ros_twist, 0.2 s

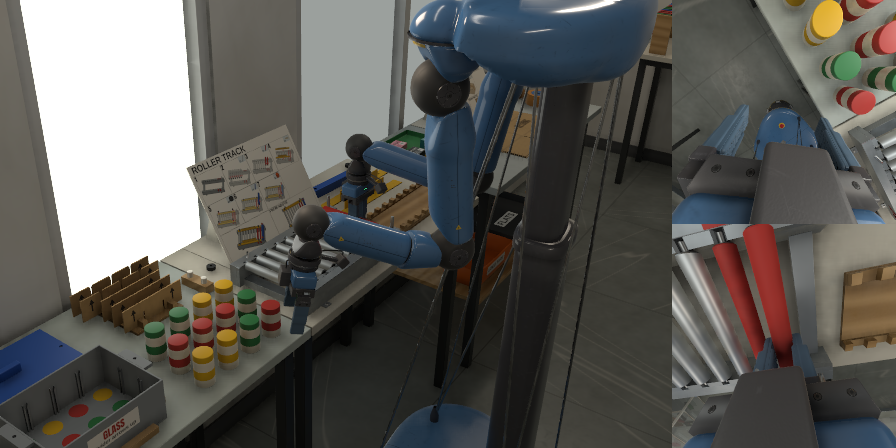R 437 -163 85, -1 0 -100, -12 -99 0, 24. L 302 402 148, 13 11 -99, 64 -77 0, 94. Base. Camera -411 1544 1081, 42 -78 -47, -88 -48 2

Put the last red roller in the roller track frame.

right_twist: {linear: {x: 0.001, y: -0.001, z: -0.006}, angular: {x: 0.00, y: 0.00, z: 0.00}}
right_gripper: {position: 0.000}
left_twist: {linear: {x: 0.000, y: 0.000, z: 0.000}, angular: {x: 0.00, y: 0.00, z: 0.00}}
left_gripper: {position: 0.094}
cmd_vel: {linear: {x: 0.000, y: 0.000}, angular: {z: 0.00}}
